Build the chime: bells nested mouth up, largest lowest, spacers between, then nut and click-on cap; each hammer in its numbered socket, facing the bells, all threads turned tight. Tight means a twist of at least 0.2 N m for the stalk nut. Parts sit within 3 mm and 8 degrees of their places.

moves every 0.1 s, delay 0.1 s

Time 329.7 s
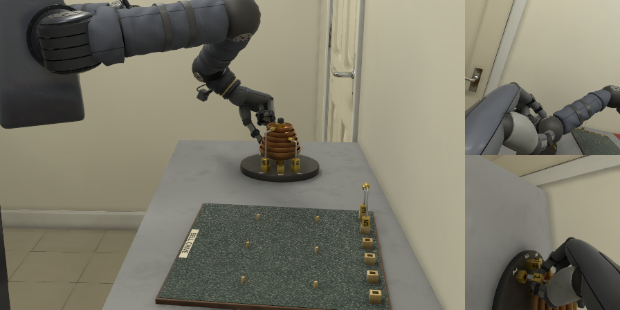C517 R520609647528580447588500547003t515534624i516558625m507545562r490543556l478541551e503532592 L461547680532536412408533480012t515472624i515434626m506456574r490460566l479461559e347548738

hold
hold
hold
R500501500498501500500
R499502500497501500500
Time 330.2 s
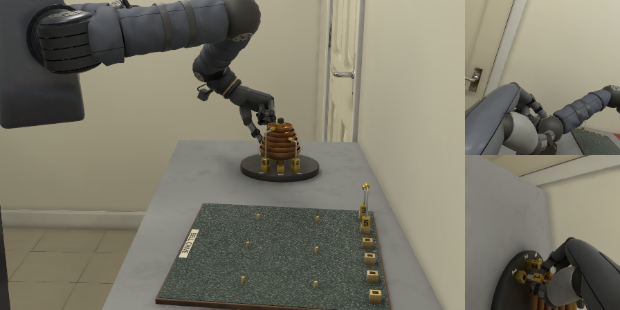C517 R520609647528580447588500547003t515534624i516558625m507545562r490543556l478541551e503532591 L461547680532536412408533480012t515472624i515434626m506456574r490460566l479461559e347548738

R498502501497501500500
R499502501497502500500
R500504500
R500507500
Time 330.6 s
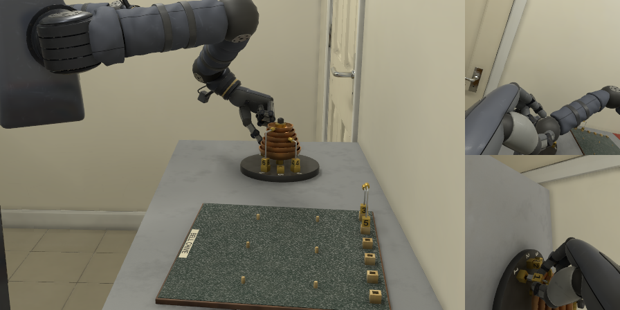C517 R520610647527578443589502545003t515534624i516558625m507545562r490543556l478541551e502533594 L460547680532536412408533480012t515472624i515434626m506456574r490460566l479461559e347548738

R500505500
hold
hold
R499502500
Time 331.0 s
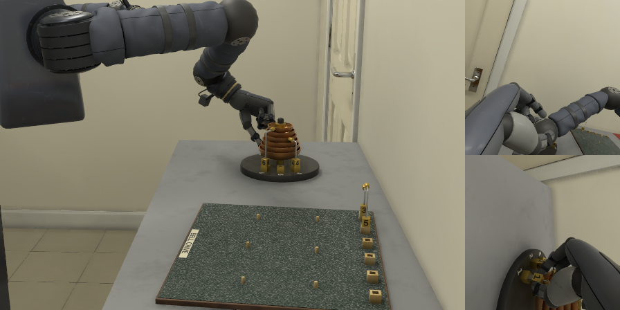C517 R520612647527577442590502545003t515534624i516558625m507545562r490543556l478541551e502534595 L461547680532536412408533480012t515472624i515434626m506456574r490460566l479461559e347548738

R500504500
R500505500
R500505500
hold
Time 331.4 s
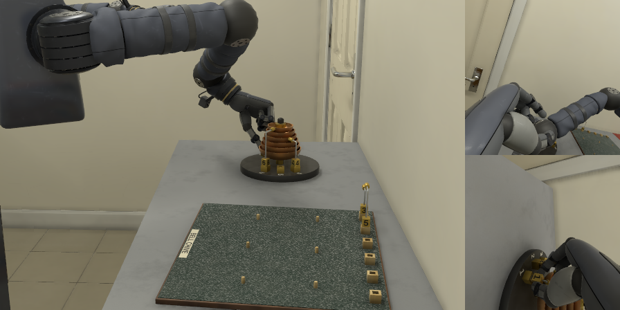C517 R520613647527577443590502545003t515534624i516558625m507545562r490543556l478541551e502535595 L461547680532536412408533480012t515472624i515434626m506456574r490460566l479461559e347548738

hold
hold
Rt500507498i501493498
Rt499500500i500499500
Rt500498500i500501500
